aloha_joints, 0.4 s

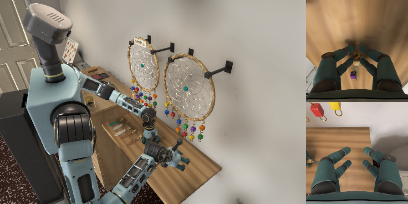R joints -12 34 -11 125 17 -59 108, 483 -232 160, 70 13 -70, 19 -98 0, 29, tips 19 -22 131, 19 23 131, -19 22 131, -19 -22 131. L joints 47 18 -78 76 54 -72 -120, 452 34 23, 2 -11 -99, 100 7 1, 10, tips 19 12 129, 19 -13 129, -19 -16 131, -19 15 131. Torso joints 867. Base. Camera 100 -715 874, 37 76 -54, 90 -44 -1
[0.814, 0.316, -1.356, 1.320, 0.935, -1.249, -2.087, 0.09, 0.019, 0.012, 0.129, 0.019, -0.013, 0.129, -0.019, -0.016, 0.131, -0.019, 0.015, 0.131, -0.203, 0.588, -0.184, 2.176, 0.302, -1.032, 1.891, 0.26, 0.019, -0.022, 0.131, 0.019, 0.023, 0.131, -0.019, 0.022, 0.131, -0.019, -0.022, 0.131, 0.867, 0.000, 0.000, 0.000]

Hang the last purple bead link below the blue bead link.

[0.821, 0.421, -1.305, 1.526, 0.941, -1.347, -1.908, 0.00, 0.019, -0.009, 0.119, 0.019, 0.017, 0.111, -0.019, 0.022, 0.108, -0.019, -0.022, 0.108, -0.202, 0.587, -0.184, 2.176, 0.301, -1.033, 1.891, 0.26, 0.019, -0.022, 0.131, 0.019, 0.024, 0.131, -0.019, 0.022, 0.131, -0.019, -0.022, 0.131, 0.867, 0.000, 0.000, 0.000]
